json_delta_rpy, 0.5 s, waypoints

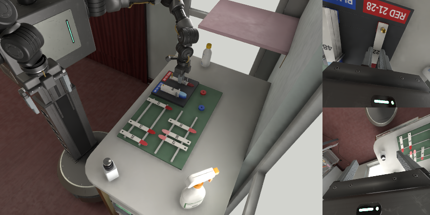R 340 -161 404, 0 0 -100, 0 100 0, 110. L 406 507 43, 0 0 -100, -17 99 0, 20. Base. Camera 908 -328 952, -39 51 -77, 78 63 2

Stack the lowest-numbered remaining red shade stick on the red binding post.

{"right": {"position": {"x": 0.0, "y": 0.2, "z": 0.1}}, "left": {"position": {"x": -0.2, "y": 0.3, "z": -0.1}, "rotation": {"roll": 0.0, "pitch": -0.1, "yaw": 0.0}, "grip": 0.32}, "base": {"forward": -0.2, "left": 0.0, "turn_left": 0.0}}
